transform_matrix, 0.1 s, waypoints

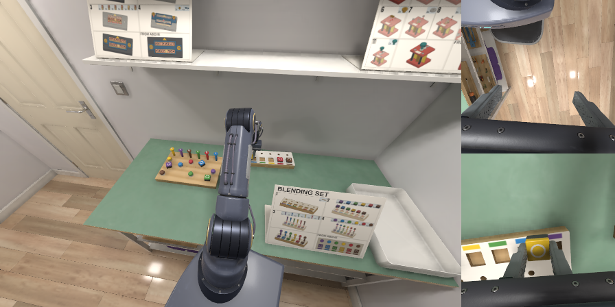R 148 -734 904, 0 0 -100, 97 26 0, 33. L 278 208 1109, 0 0 -100, 0 100 0, 110. Base. Head -67 46. Camera 3 -76 1606, 27 -64 -72, -92 -39 0
right matrix: -0.258 0.966 -0.005 0.148 0.966 0.258 0.004 -0.734 0.005 -0.004 -1.000 0.904; gripper: 0.033
left matrix: -1.000 0.000 -0.002 0.278 0.000 1.000 -0.001 0.208 0.002 -0.001 -1.000 1.109; gripper: 0.110
base: 0.000 0.000 0.000
head: -1.171 0.797

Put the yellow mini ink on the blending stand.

right matrix: -0.275 0.961 -0.003 0.102 0.961 0.275 0.001 -0.764 0.002 -0.003 -1.000 0.900; gripper: 0.022
left matrix: -1.000 0.000 -0.001 0.279 0.000 1.000 -0.001 0.209 0.001 -0.001 -1.000 1.109
base: 0.000 0.000 0.001
head: -1.169 0.797
